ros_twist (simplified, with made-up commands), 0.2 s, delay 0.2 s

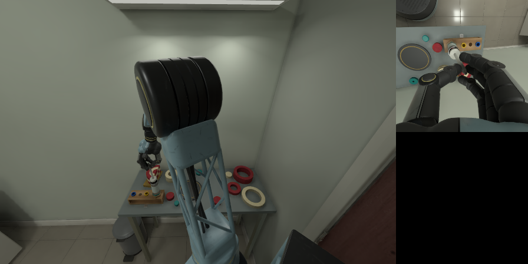R 622 -79 1185, 15 14 -98, 73 65 21, 6, tips 0 -12 175, 30 3 175, 0 17 180, -30 1 175. Camera 4 139 1722, 62 -62 -48, -71 -71 0

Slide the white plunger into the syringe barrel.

twist: {linear: {x: 0.000, y: 0.002, z: -0.041}, angular: {x: 0.00, y: 0.00, z: 0.00}}
gripper: {position: 0.000}
thumb: {thumb_x: 0.000, thumb_y: 0.000, thumb_z: 0.000}
index: {index_x: 0.000, index_y: 0.000, index_z: 0.000}
middle: {middle_x: 0.000, middle_y: 0.000, middle_z: 0.000}
ring: {ring_x: 0.000, ring_y: 0.000, ring_z: 0.000}
